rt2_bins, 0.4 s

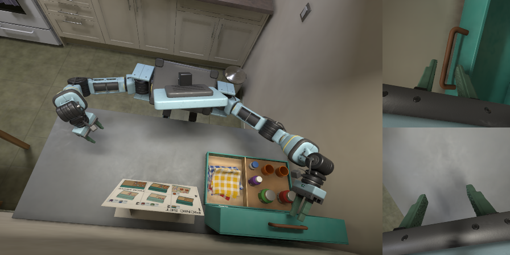R 460 -388 184, 3 24 -97, 99 -16 -1, 72. L 707 506 414, 89 -28 -37, -39 -1 -92, 34. Base. Camera 780 23 1111, -44 6 -90, -14 98 13

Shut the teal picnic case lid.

0 128 128 128 128 128 128 88 154 120 118 128 128 128 176 128 128 128
